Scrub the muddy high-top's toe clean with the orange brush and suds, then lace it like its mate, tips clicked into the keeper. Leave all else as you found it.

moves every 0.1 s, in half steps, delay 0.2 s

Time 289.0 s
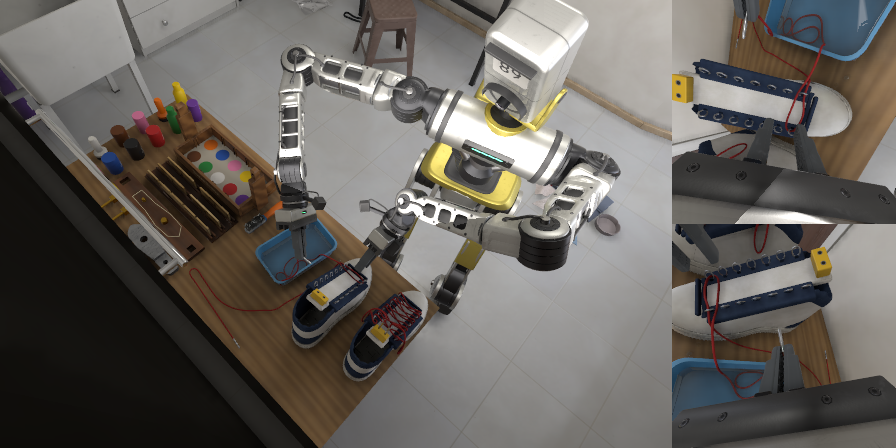C561 R495744361512564424447439441003e489688472 L528745355454579460552561560028e603668336

R542530488 L499500498
R526522464
R511514469
hold
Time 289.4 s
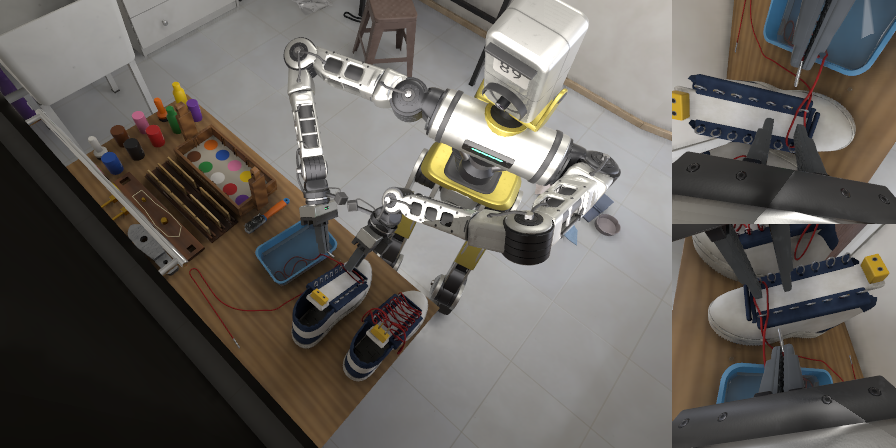C561 R508752366515562423447439441003e490688474 L524747355456579458552561560028e599671339

hold
hold
hold
hold
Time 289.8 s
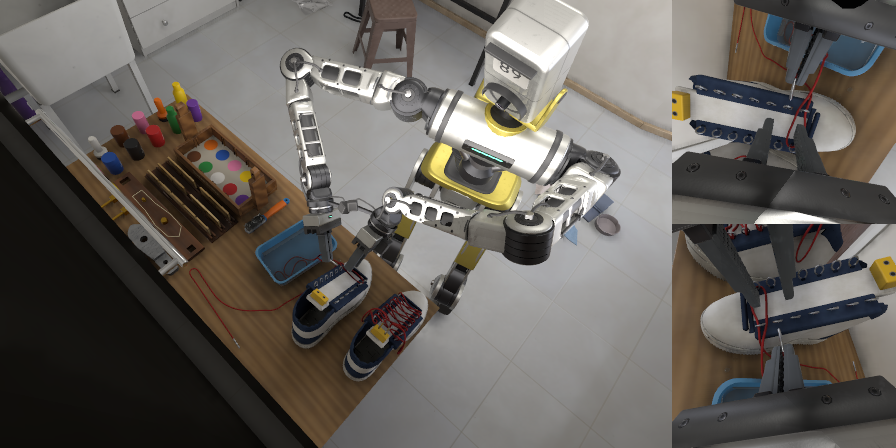C561 R509754362515562423447439441003e488691470 L524747355455579458552561559028e599671339

R501500497 L497510497502502499487
R506502494 L492518494e500522494
R513502489 L491520492e501528491
R520498485 L492516494e500528494
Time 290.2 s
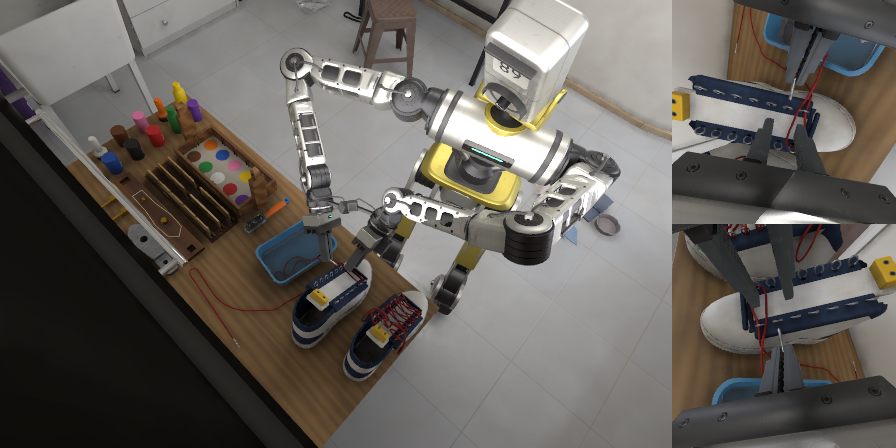C561 R509754362515562423447439441003e488691469 L524748355455579459553561559020e600671339

R522496482 L494512494e501518496
R520498483 L494510494
R513498489 L496508495
L497504499
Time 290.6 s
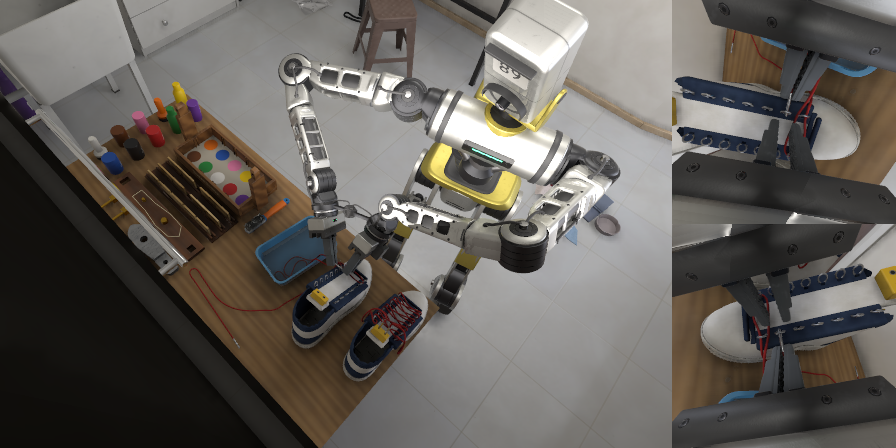C561 R513754359515563423447439440003e487693466 L522751354455580459553560560015e599677338

hold
L500498500500500500485
hold
L500500500
